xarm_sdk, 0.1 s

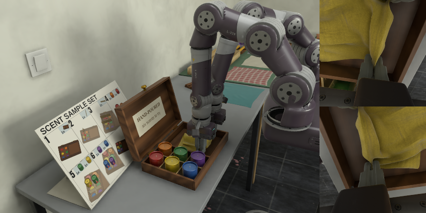R 340 76 35, 0 1 -100, 100 3 0, 3. L 340 187 31, 1 -1 -100, -100 -2 -1, 7. Base. Camera -6 961 650, 50 -74 -45, -84 -53 -6
right.set_servo_cartesian([340.1, 76.0, 34.8, 179.8, -0.5, 91.4])
right.set_gripper_position(27)
left.set_servo_cartesian([340.1, 186.9, 31.4, -179.6, -0.5, -88.7])
left.set_gripper_position(62)
base.move(0.0, 0.0, 0.0)

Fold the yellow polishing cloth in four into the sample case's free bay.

right.set_servo_cartesian([340.3, 75.8, 34.5, 179.9, -0.4, 91.4])
right.set_gripper_position(50)
left.set_servo_cartesian([340.2, 187.1, 30.7, -179.6, -0.6, -88.7])
left.set_gripper_position(71)
base.move(0.0, -0.2, 0.0)
